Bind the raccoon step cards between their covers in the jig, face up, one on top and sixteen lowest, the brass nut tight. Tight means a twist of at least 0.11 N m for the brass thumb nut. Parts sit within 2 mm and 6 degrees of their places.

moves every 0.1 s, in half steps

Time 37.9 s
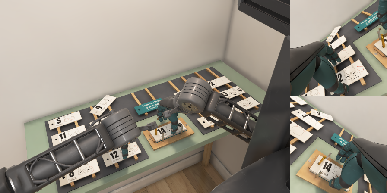C539 R511647395496600499459499591054t515513625i524582626m507582625r490540564e601641349 L472647372499600502544503410062t515492625i524415626m507415626r490460566e411601291

R531442527i500503500r500500502
R558460543
R581482557e561484513
R590496562
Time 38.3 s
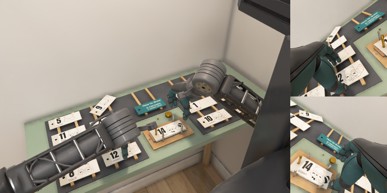C539 R523639404496600499459499591060t515509625i524585626m507585625r490540565e606638353 L472647372499600503544503410062t515492625i524415626m507415626r490460566e411601291

R593506565503500499500
R592508567
R592508567
R592510567
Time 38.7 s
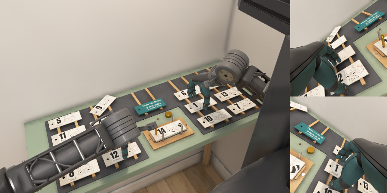C539 R542640418497600500459498591060t515509625i524585626m507585625r490540566e620635352 L472647372499600502544503410062t515492625i524415626m507415626r490460566e411601291

R592510567503502499500
R592510567
R593508565
R593508565503500499500
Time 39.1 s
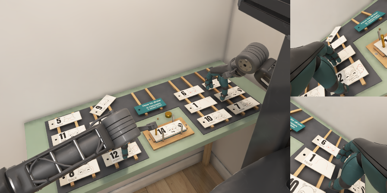C539 R561642431497600501459498591060t515509625i524585626m507585625r490540566e631632351 L472647372499600502544503410062t515492625i524415626m507415626r490460566e411601291

R589512564
R584516560
R562520544
R538524527
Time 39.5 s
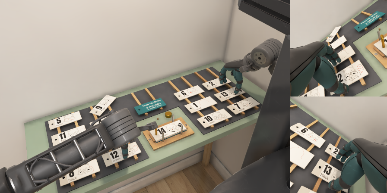C539 R576645442498600502459497591060t515509625i524585626m507585625r490540566e637629350 L472647372499600503544503410062t515492625i524415626m507415626r490460566e411601291

R515518511
hold
hold
hold
Re490510497
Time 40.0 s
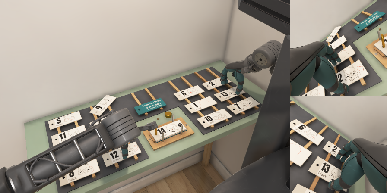C539 R577647443498600502459497591060t515509625i524585626m507585625r490540566e638629350 L472647372499600502544503410062t515492625i524415626m507415626r490460566e411601291

Re469528492
Re449540488
R496500499e439542487
Re437540488
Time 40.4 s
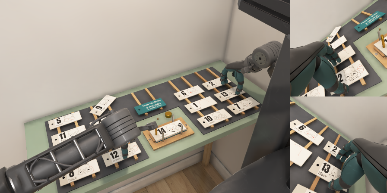C539 R577647443498600502459497591060t515509625i524585626m507585625r490540566e629636348 L472647372499600502544503410062t515492625i524415626m507415626r490460566e411601291

Re434536490
Re430532490
Re428526490
Re447516494
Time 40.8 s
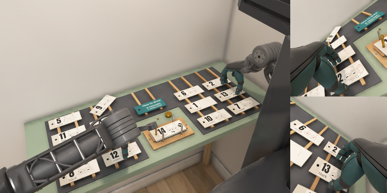C539 R577647443497600502459497591060t515509625i524585626m507585625r490540566e615642346 L472647372499600502544503410062t515492625i524415626m507415626r490460566e411601291

hold
hold
R502518501501500498500
R502538501
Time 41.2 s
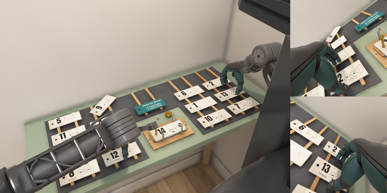C539 R577648443498600502459497591060t515509625i524585626m507585625r490540566e612643345 L472647372499600502544503410062t515492625i524415626m507415626r490460566e411601291

R502544501
R502532501
R500518500
hold
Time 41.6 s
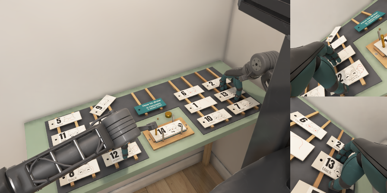C539 R577655443498600502459498591060t515509625i524585626m507585625r490540566e613645342 L472647372499600502544503410062t515492625i524415626m507415626r490460566e411601291

hold
hold
Rt500506500i500495500m500494500
Rt500512500i500489500m500488500
R500502500i500489500
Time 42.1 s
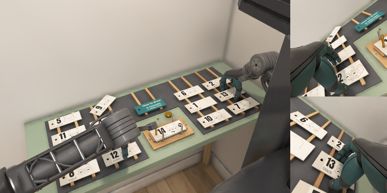C539 R577655443498600502459497591050t515514625i524580626m507579625r490540566e613645342 L472647372499600502544503410062t515492625i524415626m507415626r490460566e411601291

Rt500502500i500499500m500499500
Ri500503499r500500499
Rt500501499
R500498500t500503500i500499500m500499500r500501498
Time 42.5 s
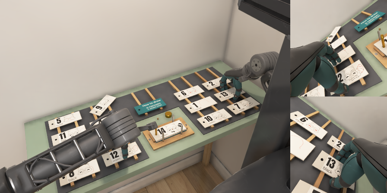C539 R577655443498600502459497591048t515515625i524579625m507578625r490540565e613645342 L472647372499600502544503410062t515492625i524415626m507415626r490460566e411601291

R499486502
R498470499t500502500m500498500
R484458491
R467454477
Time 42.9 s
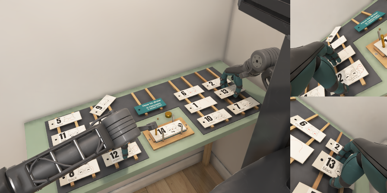C539 R576650442498600502459497591048t515515625i524578626m507578626r490541564e612644344 L472647372499600502544503410062t515492625i524415626m507415626r490460566e411601291

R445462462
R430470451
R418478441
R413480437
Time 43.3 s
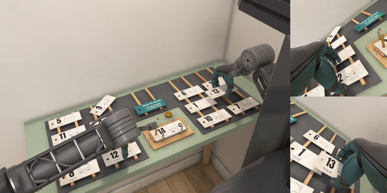C539 R563643433498600502459497591048t515515625i524578626m507578626r490541563e607646342 L472647372499600502544503410062t515492625i524415626m507415626r490460566e411601291

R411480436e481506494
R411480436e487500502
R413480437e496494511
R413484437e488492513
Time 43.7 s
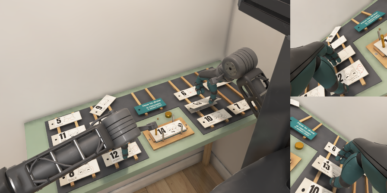C539 R545639420499600503460497591046t515516625i524578626m507577625r490541563e604646342 L472647372499600502544503410062t515492625i524415626m507415626r490460566e411601291

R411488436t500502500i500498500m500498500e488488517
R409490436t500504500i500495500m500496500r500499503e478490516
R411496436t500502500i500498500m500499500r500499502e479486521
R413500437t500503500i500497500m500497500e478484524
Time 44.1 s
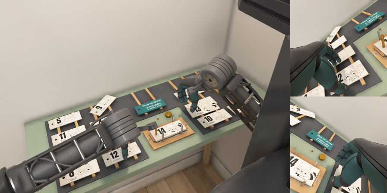C539 R527637407499600502460497591039t515519625i524574626m507574625r490540566e600644346 L472647372499600502544503410062t515492625i524415626m507415626r490460566e411601291

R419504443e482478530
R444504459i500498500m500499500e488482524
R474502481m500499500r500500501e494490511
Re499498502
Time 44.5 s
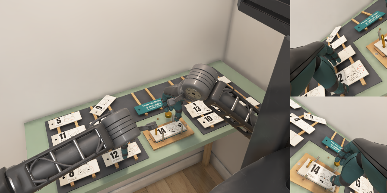C539 R515638398499600502459497591036t515521625i524572626m507573625r490540566e598641350 L472647372499600502544503410062t515492625i524415626m507415626r490460566e411601291

hold
R502500501500500500500t500496500i500504500m500505500
R512500510t500489500i500511500m500511500
R527502521
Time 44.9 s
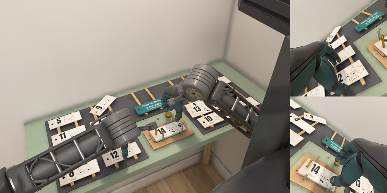C539 R515638398498600502459497591040t515519625i524574626m507575625r490540566e599641350 L472647372499600502544503410062t515492625i524415626m507415626r490460566e411601291

R553504538500502500500
R572506550500504500500m500502500
R584508560500506500500
R587510565
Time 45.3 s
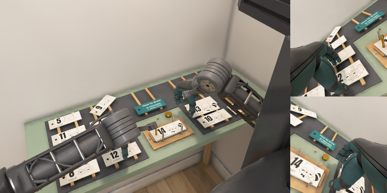C539 R527639406499600502461497592057t515510625i524583626m507583625r490540566e608640350 L472647372499600502544503410062t515492625i524415626m507415626r490460566e411601291

R585514562499504502500
R582518559499504502500
R560522542
R538524527
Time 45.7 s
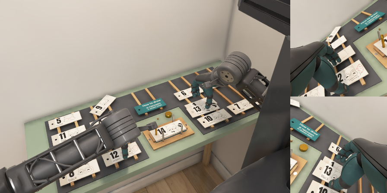C539 R543642419498600502464497593058t515510625i524583626m507583625r490540566e618640348 L472647372499600502544503410062t515492625i524415626m507415626r490460566e411601291

R515518511
hold
hold
hold
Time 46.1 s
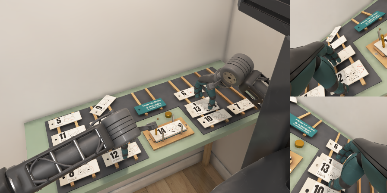C539 R546645421498600502464497593058t515510625i524583626m507583625r490540566e620640347 L472647372499600502544503410062t515492625i524415626m507415626r490460566e411601291

R498516499503500503500t500502500i500499500m500499500r500500499
R498530499505500506500t500503500r500500498
R501534498t500502500r500500499
R501524498t500502500m500499500r500500499
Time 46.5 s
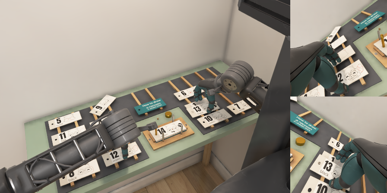C539 R546650421495600504464494593055t515512625i524582626m507582625r490540565e622642344 L472648372499600502544503410062t515492625i524415626m507415626r490460566e411601291

R500518500t500502500i500499500m500499500r500500501
R500516500m500499500r500501500
R500510500i500497500m500498500r500500501
Rt500502500i500499500r500500499
hold
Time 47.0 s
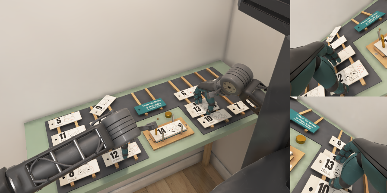C539 R546652421495600504464495593052t515513625i524580626m507580625r490540565e622642343 L472647372499600503544503410062t515492625i524415626m507415626r490460566e411601291

Rm500499500
Rt499506500i500494500m500494500r500500501
Rt499512500i500488500m500488500
Ri500488500
Rt500505499i499498499m500498499
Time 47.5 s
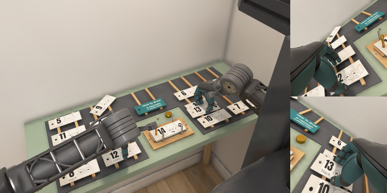C539 R546652421495600504464495593034t515521625i524570626m507571626r490540566e622642343 L472647372499600502544503410062t515492625i524415626m507415626r490460566e411601291

Rt501506498i499499499m500497498r500500497
hold
Rr500500497
Rr500500497
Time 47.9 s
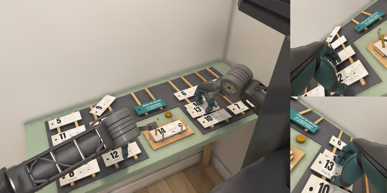C539 R546652421495600504464494593034t515521624i523570625m507572625r490540562e622642343 L472647372499600502544503410062t515492625i524415626m507415626r490460566e411601291

hold
Rr500500497
R500500500
R500492500
R500478500r500501498
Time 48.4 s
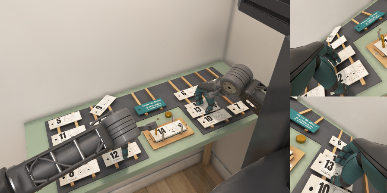C539 R546652421495600504464495593034t515521624i523570625m507572625r490540559e622642343 L472647372499600502544503410062t515492625i524415626m507415626r490460566e411601291

R498458499
R494444498
R483440488
R465444477
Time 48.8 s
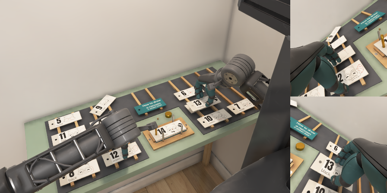C539 R545642420495600504464494593034t515521624i523570625m507572625r490541558e620640347 L472647372499600502544503410062t515492625i524415626m507415626r490460566e411601291

R443460461501498498500
R428476450499498497500
R416486440497496497500
R410488434497496497500
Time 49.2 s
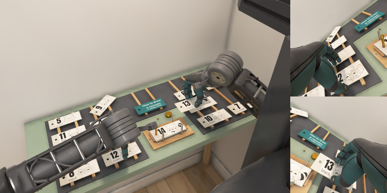C539 R532636411497600503462496593034t515521624i523570625m507572625r490541558e609640351 L472647372499600502544503410062t515492625i524415626m507415626r490460566e411601291

R413490437
R421492444499498497500e443496507
R435498452e454494507
R449504463498498499500e472490510
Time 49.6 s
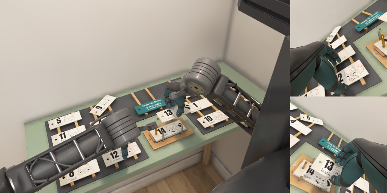C539 R516634399498600502461497592034t515521624i523570625m507572625r490541558e597639352 L472647372499600502544503410062t515492625i524415626m507415626r490460566e411601291

R468514475e491492508
R483518486e504494508
R494514494e506498502
hold
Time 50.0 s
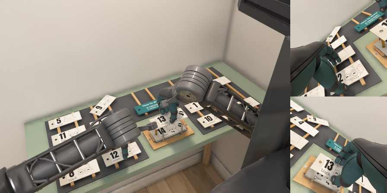C539 R511637395498600502460498592034t515521624i523570625m507572625r490541558e597638353 L472648372499600502544503410062t515492625i524415626m507415626r490460566e411601291

hold
hold
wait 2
R502500501
hold
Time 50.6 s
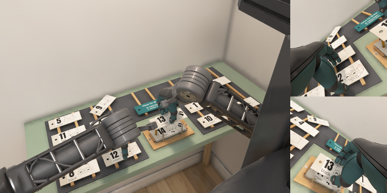C539 R511637395498600501460498592034t515521624i523570625m507572625r490541558e597638353 L472647372499600502544503410062t515492625i524415626m507415626r490460566e411601291

R502500501
hold
hold
R499508502502500501500
R499514502504498501500
